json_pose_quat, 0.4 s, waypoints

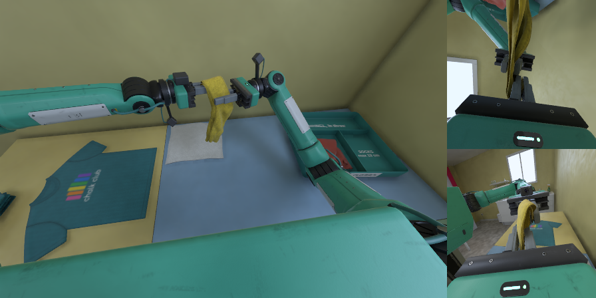R 539 -46 313, -29 96 1, 96 29 0, 12. L 563 -38 342, 28 -95 -10, 96 28 0, 4. Base. Head -8 52. Camera 130 -10 586, 61 -8 -79, -14 -99 0
{"right": {"position": [0.539, -0.046, 0.313], "rotation": [0.569, -0.418, -0.567, -0.423], "gripper": 0.012}, "left": {"position": [0.563, -0.038, 0.342], "rotation": [0.537, 0.445, 0.594, -0.401], "gripper": 0.004}, "base": [0.000, 0.000, 0.000], "head": [-0.138, 0.907]}

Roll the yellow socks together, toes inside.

{"right": {"rotation": [0.569, -0.418, -0.567, -0.424], "gripper": 0.006}, "left": {"rotation": [0.537, 0.446, 0.594, -0.400], "gripper": 0.000}}
